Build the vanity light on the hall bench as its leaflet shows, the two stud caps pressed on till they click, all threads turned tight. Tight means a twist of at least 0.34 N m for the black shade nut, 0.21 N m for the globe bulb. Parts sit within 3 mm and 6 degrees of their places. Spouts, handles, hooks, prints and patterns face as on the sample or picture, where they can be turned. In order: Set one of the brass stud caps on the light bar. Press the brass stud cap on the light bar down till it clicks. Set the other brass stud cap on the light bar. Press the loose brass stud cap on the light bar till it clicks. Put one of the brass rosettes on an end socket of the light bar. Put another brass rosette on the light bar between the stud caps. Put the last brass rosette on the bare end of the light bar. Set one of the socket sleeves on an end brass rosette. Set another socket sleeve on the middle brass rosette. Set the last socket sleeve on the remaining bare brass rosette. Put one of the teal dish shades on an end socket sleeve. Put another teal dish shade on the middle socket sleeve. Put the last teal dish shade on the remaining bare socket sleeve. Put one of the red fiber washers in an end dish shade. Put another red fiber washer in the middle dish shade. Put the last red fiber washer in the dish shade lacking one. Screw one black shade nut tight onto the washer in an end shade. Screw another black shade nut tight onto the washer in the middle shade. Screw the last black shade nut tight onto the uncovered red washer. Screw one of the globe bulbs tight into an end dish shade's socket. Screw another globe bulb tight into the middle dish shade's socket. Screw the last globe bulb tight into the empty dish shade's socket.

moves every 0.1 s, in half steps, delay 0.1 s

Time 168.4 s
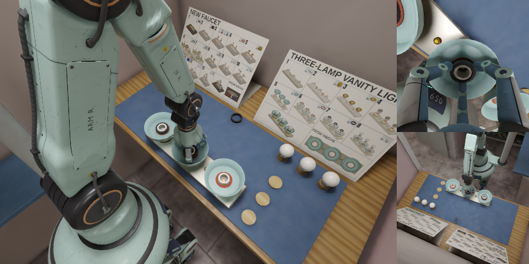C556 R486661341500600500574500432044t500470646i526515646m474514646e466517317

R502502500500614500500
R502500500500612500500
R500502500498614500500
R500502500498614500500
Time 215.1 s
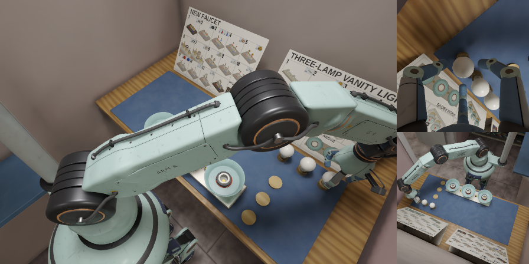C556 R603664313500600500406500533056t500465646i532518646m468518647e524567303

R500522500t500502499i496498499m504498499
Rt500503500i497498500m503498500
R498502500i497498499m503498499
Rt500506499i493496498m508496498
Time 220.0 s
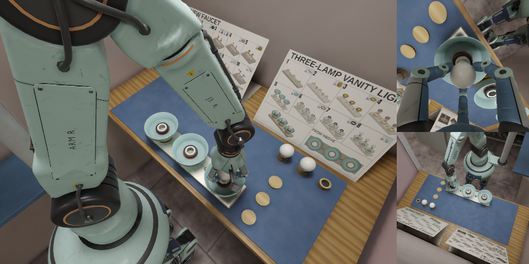C556 R515651314500600500420500560041t500472646i525514646m476515646e470514302

R502504502500612500500i485493495m514491494
R502504502500614500500
R502504500500614500500
R502504500500614500500t500511496m512491495
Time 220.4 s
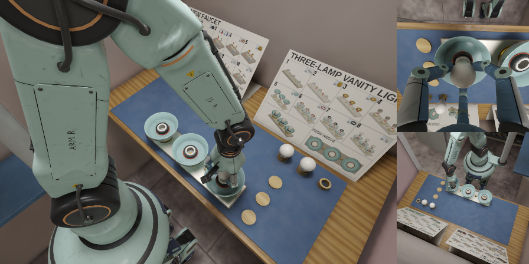C556 R515651314500600500490500600041t500472646i526514646m476515646e470515302

R502504502498614500500
R502504502498614500500
R502504500500616500500t500512496i485494495m513491495
R502504500500614500500
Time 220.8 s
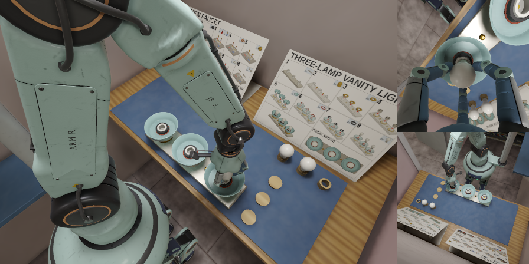C556 R515651314500600500567500574041t500471646i525514646m475514646e470515302

R502504500500614500500
R502504500500614500500
R502504500500616500500
R502504500500614500500
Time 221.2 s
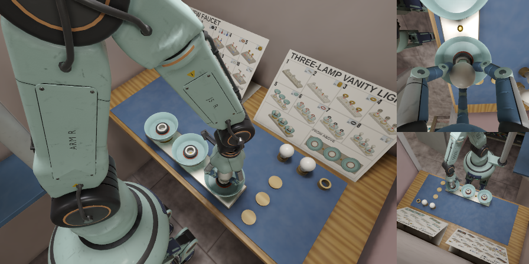C556 R515651314500600500600500499041t500471646i525514646m475514646e470515302

R502502500500612500500
R502502500498612500500
R502504498498614500500
R502504498500614500500
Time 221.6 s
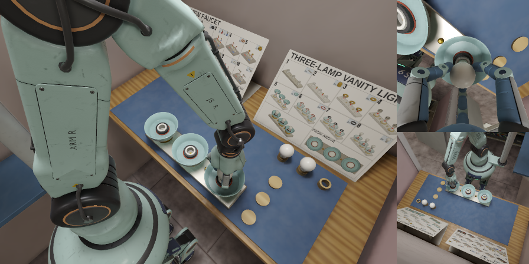C556 R515651314500600500566500425041t500471646i525514646m475514646e470515302

R502504500500614500500i487493496
R500504500500614500500
R500502500500614500500
R500502500498616500500
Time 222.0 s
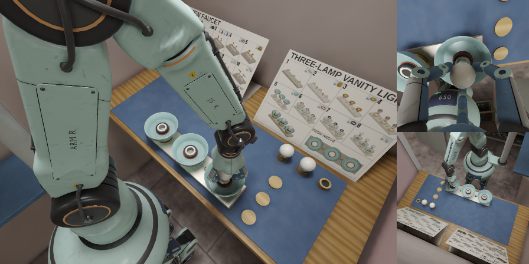C556 R515651314500600501489501401041t500471646i525514646m475514646e470515302

R500504500498614500500
R500504500500614500500t500511496i488493496m513492495
R500502500500606500500
R500502500500568500500
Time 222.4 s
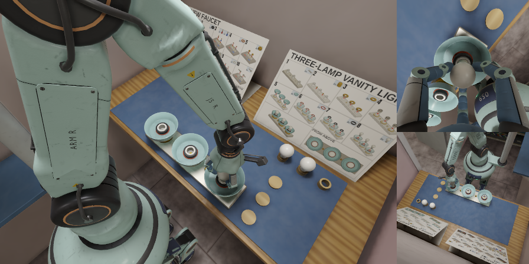C556 R514651314500600500419501442041t500471646i525514646m475514646e470515302

hold
Ri489493496m512492496
hold
R500500500
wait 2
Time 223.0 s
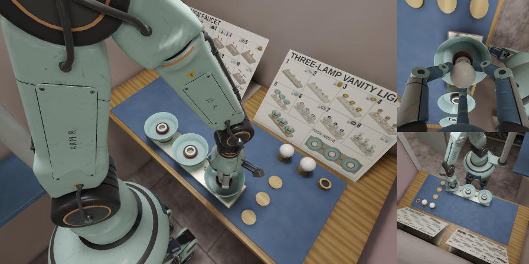C556 R514651314500600500409500459042t500471646i525514646m475515646e470515302

hold
R500502500500498500500t500509497i490494497m510493496
R500504500500488500500t500504499i496498499m504497499
R500502500500448500500t500499500i501500500m499500500
R500502500500408500500t500497500i503501500m498502500
R500502500500388500500t500496500i504502500m497503500
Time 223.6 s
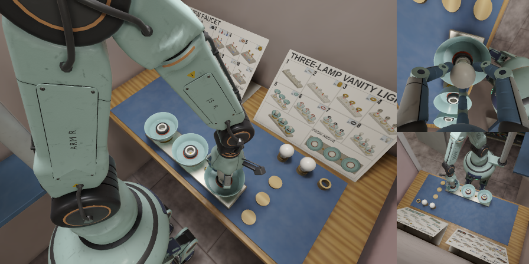C556 R515651314500600500422500437044t500470646i526515646m473515647e470515302

R500500500502384500500
R500498500502386500500t500498500i503501500m497502500
R500498500500384500500t500498500i502501500
R500498500500384500500
